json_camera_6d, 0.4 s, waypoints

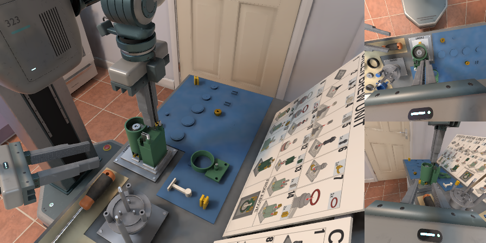R -209 75 567, 78 -17 61, 59 55 -60, 46. L -72 -6 583, 4 72 70, 49 -63 61, 5. Camera 538, -4 -72 -70
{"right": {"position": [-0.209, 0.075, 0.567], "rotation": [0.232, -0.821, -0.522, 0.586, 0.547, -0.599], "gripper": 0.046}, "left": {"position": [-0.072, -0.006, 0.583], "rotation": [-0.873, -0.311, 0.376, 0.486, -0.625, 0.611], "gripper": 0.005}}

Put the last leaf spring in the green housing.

{"right": {"position": [-0.209, 0.075, 0.567], "rotation": [0.232, -0.821, -0.522, 0.585, 0.546, -0.599], "gripper": 0.046}, "left": {"position": [-0.072, -0.001, 0.589], "rotation": [-0.873, -0.311, 0.376, 0.486, -0.625, 0.611], "gripper": 0.015}}
